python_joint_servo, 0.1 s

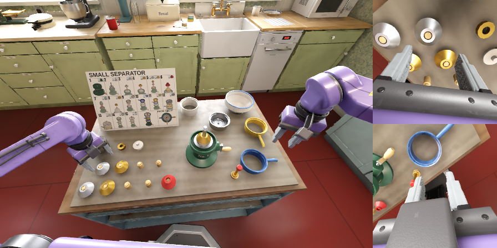R joints 156 64 33 119 83 101 -150, 422 -301 234, 0 0 -100, -36 -93 0, 40. L joints 146 95 30 128 -61 -107 -53, 377 364 104, 0 -2 -100, 84 -54 1, 75. Torso joints 659. Base. Camera 127 5 642, 65 4 -76, 6 -100 0
right.servo_j([2.722, 1.114, 0.580, 2.080, 1.441, 1.768, -2.615])
right.gripper.move(0.040)
left.servo_j([2.549, 1.654, 0.516, 2.230, -1.067, -1.867, -0.927])
left.gripper.move(0.075)
torso.move(0.659)
base.move(0.000, 0.000, 0.000)

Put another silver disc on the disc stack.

right.servo_j([2.722, 1.114, 0.579, 2.080, 1.440, 1.768, -2.615])
left.servo_j([2.528, 1.750, 0.501, 2.200, -1.146, -1.901, -1.050])
